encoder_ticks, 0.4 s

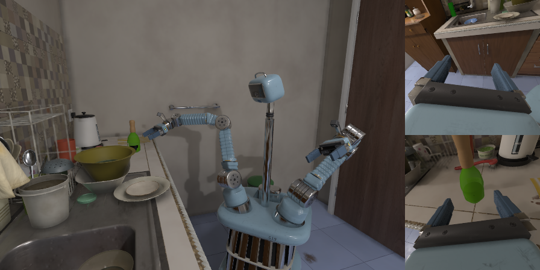R joints 32 -21 -42 90 44 49 105, 204 -699 939, 81 -46 -38, -49 -87 0, 94. L joints -24 -48 -13 121 5 44 123, 325 262 967, 82 -50 -29, -57 -74 -35, 94. Torso joints 250. Camera 1231 237 1221, -86 -46 -20, -47 88 -1
2416,1804,1573,3073,2552,2609,3241,94,1777,1507,1903,3421,2109,2546,3447,94,250

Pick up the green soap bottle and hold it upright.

2408,1815,1568,3073,2560,2599,3235,94,1777,1507,1903,3421,2109,2546,3447,94,250
